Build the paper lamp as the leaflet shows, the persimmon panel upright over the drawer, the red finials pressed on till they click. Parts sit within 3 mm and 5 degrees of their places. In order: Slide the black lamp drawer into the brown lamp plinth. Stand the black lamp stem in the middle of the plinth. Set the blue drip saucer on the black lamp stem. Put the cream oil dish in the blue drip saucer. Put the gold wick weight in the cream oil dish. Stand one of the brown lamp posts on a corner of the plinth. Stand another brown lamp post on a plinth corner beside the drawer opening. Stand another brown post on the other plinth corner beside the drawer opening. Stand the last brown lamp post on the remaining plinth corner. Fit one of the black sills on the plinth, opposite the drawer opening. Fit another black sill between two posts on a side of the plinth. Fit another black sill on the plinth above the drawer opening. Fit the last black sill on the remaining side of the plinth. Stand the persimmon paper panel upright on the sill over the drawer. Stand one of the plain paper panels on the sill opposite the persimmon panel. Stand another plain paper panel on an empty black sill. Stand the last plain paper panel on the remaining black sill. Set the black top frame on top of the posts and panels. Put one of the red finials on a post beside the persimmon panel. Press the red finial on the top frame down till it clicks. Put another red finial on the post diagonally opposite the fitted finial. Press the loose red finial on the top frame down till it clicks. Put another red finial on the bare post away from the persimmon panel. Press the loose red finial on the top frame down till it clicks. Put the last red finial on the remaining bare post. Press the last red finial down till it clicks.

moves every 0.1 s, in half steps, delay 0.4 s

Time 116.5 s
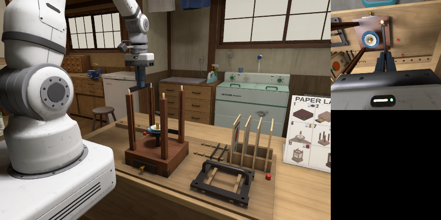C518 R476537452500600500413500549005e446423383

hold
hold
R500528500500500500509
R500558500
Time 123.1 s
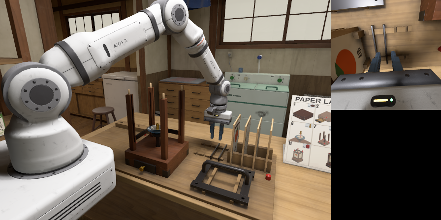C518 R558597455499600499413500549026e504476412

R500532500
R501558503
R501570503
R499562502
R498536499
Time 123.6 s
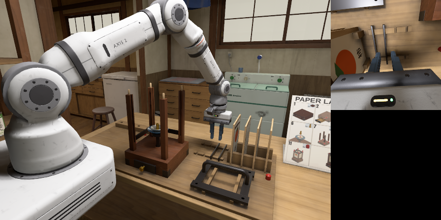C518 R557598455500600499413500549026e504476412

R500512500
hold
R501498498500500500474
hold
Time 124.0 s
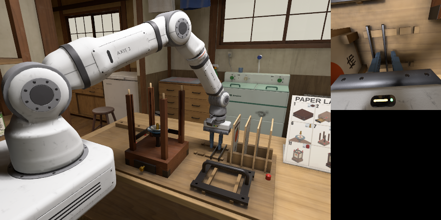C518 R558611456499600499413500549026e507486415

R500500500
hold
hold
hold
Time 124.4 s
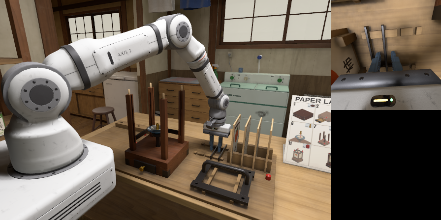C518 R558612456499600499413500549021e507487415

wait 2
R496468498
R490434498
R477402497
R466388494
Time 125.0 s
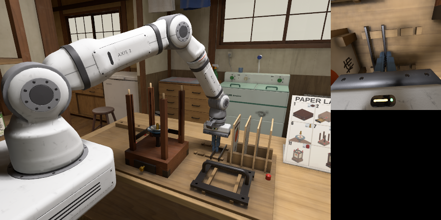C518 R558612456500600499413500549005e507487415

R458380491
R455378489500502500500
R453380484499514502500
R451382477499528502500
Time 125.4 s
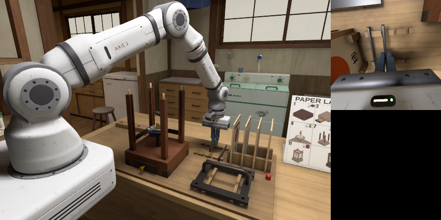C518 R555600455500600500413500549005e504477413

R450384470499544502500
R447386462499554502500
R446390455499560502500
R444396449499562502500
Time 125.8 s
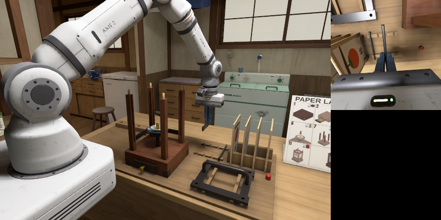C518 R546575453500600500415500553005e493456407

R437402444499562502500
R429406443499562502500
R416418448499562502500
R403432453499562502500
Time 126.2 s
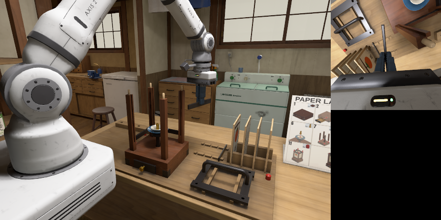C518 R535551445500600500440500580005e479438395

R389452465499562502500
R379472473499562502500
R378496480499560502500
R388514486499556502500
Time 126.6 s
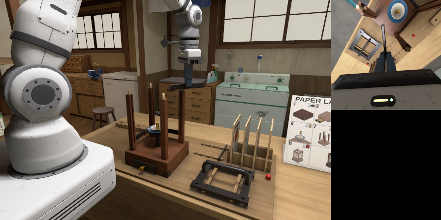C518 R520531434500600500481500598005e461425380

R419532491499546502500
R454542495499534502500
R481530498501518503500
R496512500
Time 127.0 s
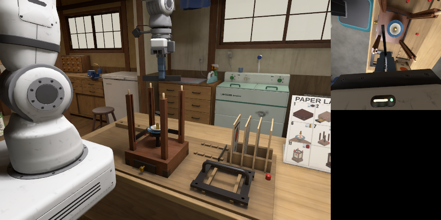C518 R495525428500600500525500597005e444419366

R498500499500502500500
hold
hold
hold
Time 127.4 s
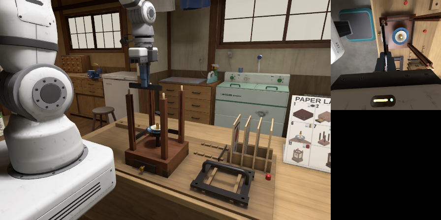C518 R484532427500600500548501587005e441419365

hold
R500502500
R503508499
R503510499
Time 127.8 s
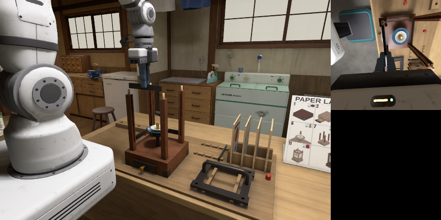C518 R483532426500600500549500587005e441419365

R503512499
R501512498
R501512498
R503510499
R502510501
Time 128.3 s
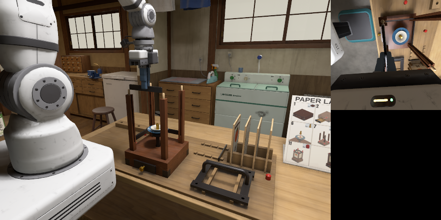C518 R484533426500600500549501587005e441419365

R500510500
R500512500
R500512500
R500512500
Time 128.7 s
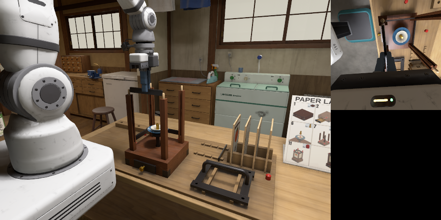C518 R484536426500600500549501587005e442419367

hold
R498502499
hold
R500500500
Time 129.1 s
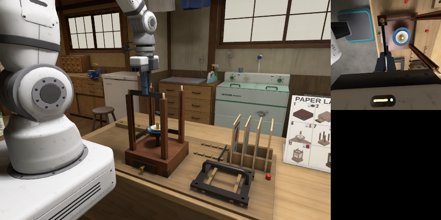C518 R484538426500600500549501587005e443419368

R500500500500500500509
R500520500
R500548500
R502570501
R502578501
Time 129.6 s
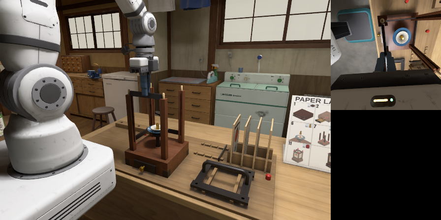C518 R484539426500600500549500587005e444420369

R498582499494500504500
R498582499486500507500
R500584500481500509500
R501582498480500511500
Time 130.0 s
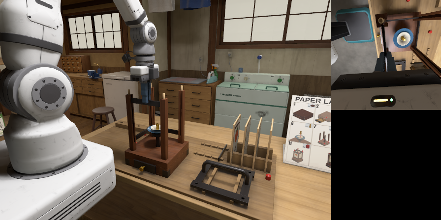C518 R484548426499600499549501587006e448421375

R499582497485500509509
R499584497
R499576497
R499564497
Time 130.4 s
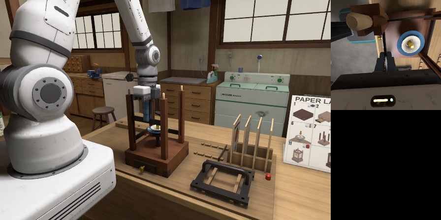C518 R484566426495599491549510587006e459428391

R500548500
R500534500
R500520500
hold
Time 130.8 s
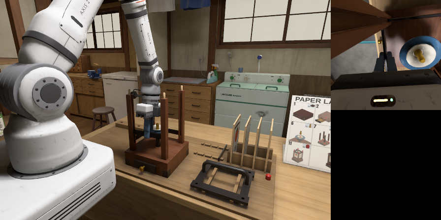C518 R484582426491598484548518586007e469439405

R500502500
hold
R500500500500500500510
R500500500500500500507
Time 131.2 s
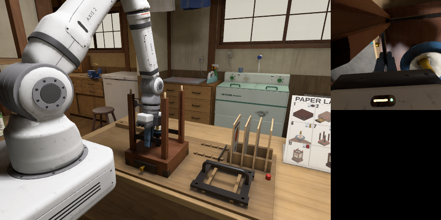C518 R484590426491598485548518586007e472444410

hold
hold
hold
hold
hold
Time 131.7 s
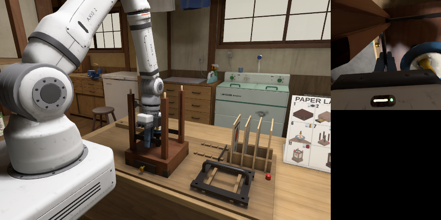C518 R484590426491598485548518586009e472444411

hold
hold
hold
R500468500
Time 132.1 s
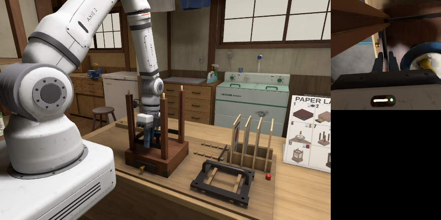C518 R484590426491598485548518586014e472444411

R502430501
R500396500
R500380500
R501370503505500498500
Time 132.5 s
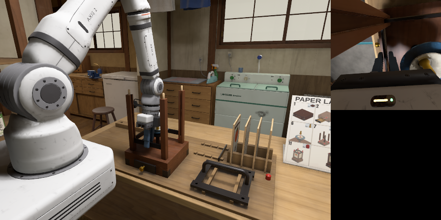C518 R484590426491598485548518586014e472444411

R501368503511500494500
R500366500515500491500
R500368500515498491500
R504380500512496492500
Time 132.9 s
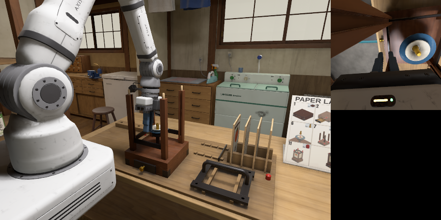C518 R484571426491598485548517586014e463432397

R513396501509490495500
R542424508503478499500
R577452514497466501512
R606492522492456503500
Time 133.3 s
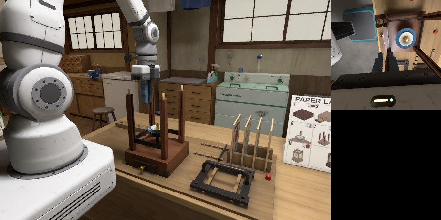C518 R484542426497600495549506587014e447421373

R618526525490452502500
R616556529491450500500
R609572530492450499500
R602584531492450499500
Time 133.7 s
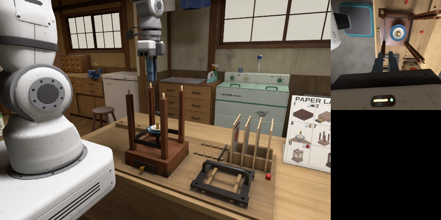C518 R492525427499600498535502594014e443419366

R595592533493450497500
R590598535493448495500
R584600539493448495500
R578604541493450495500
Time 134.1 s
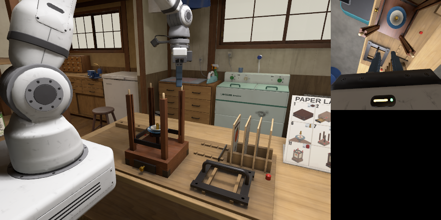C518 R517535433499600491499509600026e462426383

R575606544493450495500
R570608544495448496500
R567610542496448494500
R565612537497450492500
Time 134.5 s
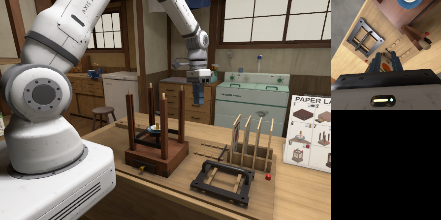C518 R536554440505599486463514592026e479440398

R558608532497452492500
R543592521497462492500
R528570512498472495500
R513538506502484496500
